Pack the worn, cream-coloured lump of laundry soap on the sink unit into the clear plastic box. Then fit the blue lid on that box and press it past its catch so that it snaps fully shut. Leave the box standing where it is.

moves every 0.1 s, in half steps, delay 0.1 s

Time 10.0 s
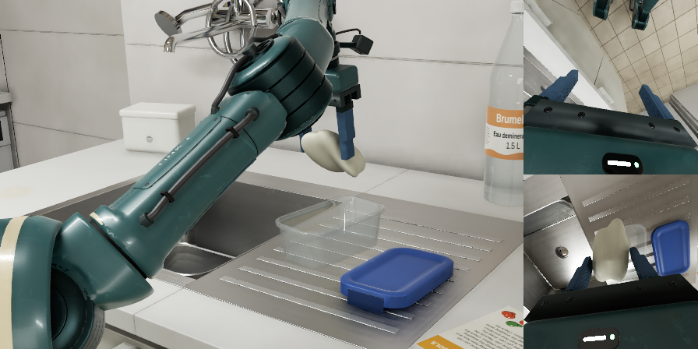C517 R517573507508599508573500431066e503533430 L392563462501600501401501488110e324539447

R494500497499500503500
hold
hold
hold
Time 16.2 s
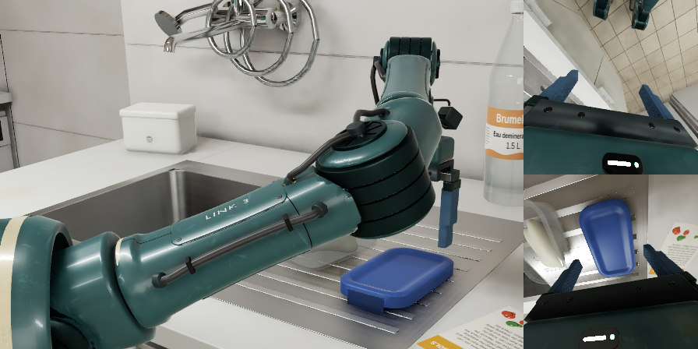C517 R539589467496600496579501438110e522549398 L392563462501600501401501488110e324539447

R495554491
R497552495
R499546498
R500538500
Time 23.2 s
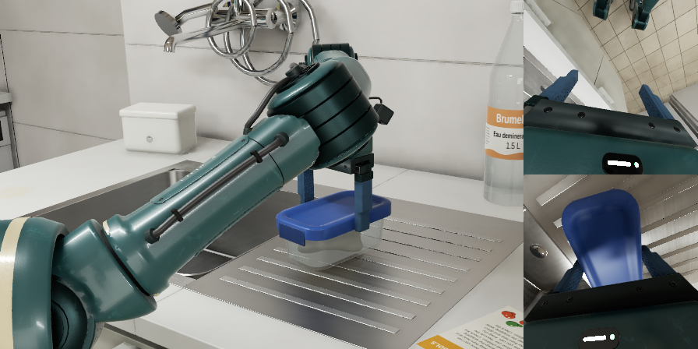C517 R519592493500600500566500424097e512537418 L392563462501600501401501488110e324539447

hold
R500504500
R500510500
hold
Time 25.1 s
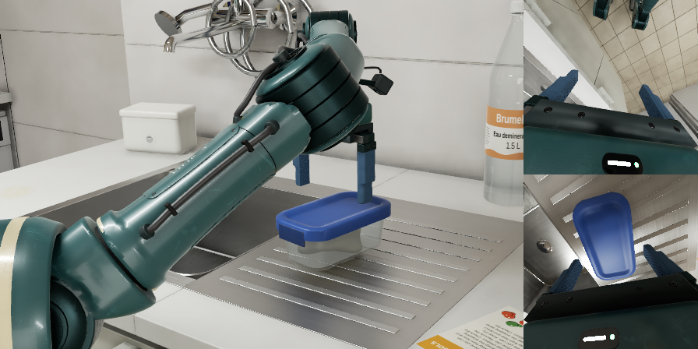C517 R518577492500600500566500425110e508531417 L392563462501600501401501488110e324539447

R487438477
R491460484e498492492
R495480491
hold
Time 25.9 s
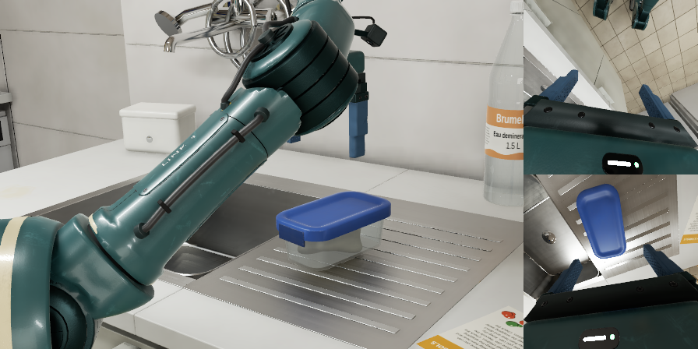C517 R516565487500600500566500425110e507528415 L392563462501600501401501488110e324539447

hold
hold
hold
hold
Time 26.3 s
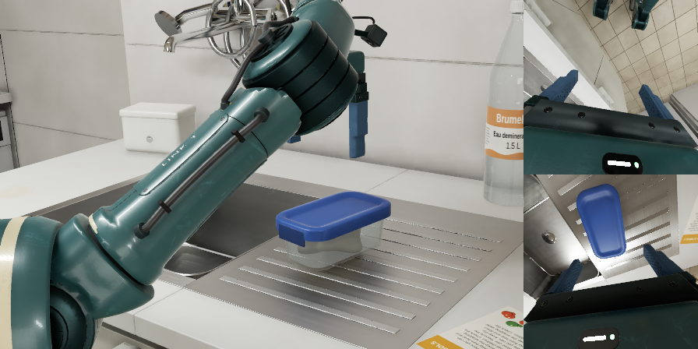C517 R516565487500600500566500425110e507528415 L392563462501600501401501488110e324539447

done
